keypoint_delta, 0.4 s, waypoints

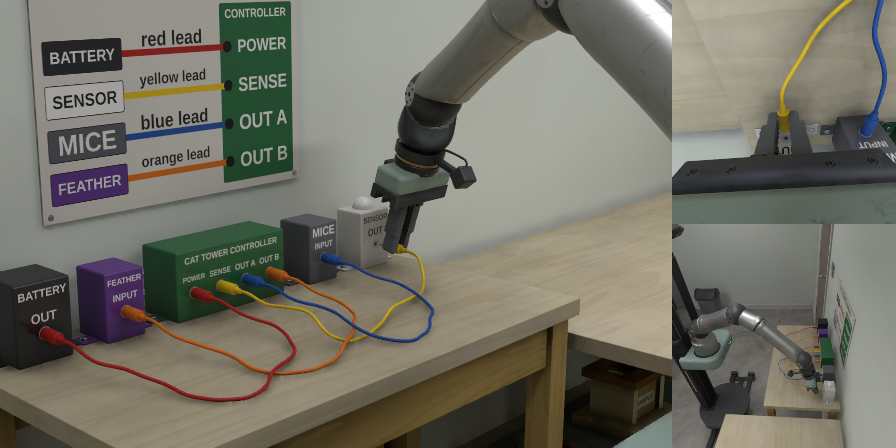R 84 375 1473, -21 96 21, -70 0 -72, 13. Base. Camera 419, 0 23 97, 100 0 0

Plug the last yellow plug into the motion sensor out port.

R494500508491502488509501505 B500500500
